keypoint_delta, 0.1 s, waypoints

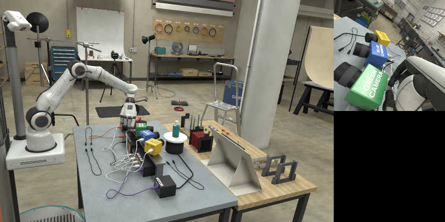R -189 682 1582, 1 100 -6, 8 -6 -99, 2, tips 22 50 155, 25 82 157, 9 64 89, -15 61 79, -32 59 72. Base. Camera 836, 2 31 95, 100 -8 0

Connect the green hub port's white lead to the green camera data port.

R505500502501500495500500504t507525487i506474483m500500500r500500500l501500500 B500500500
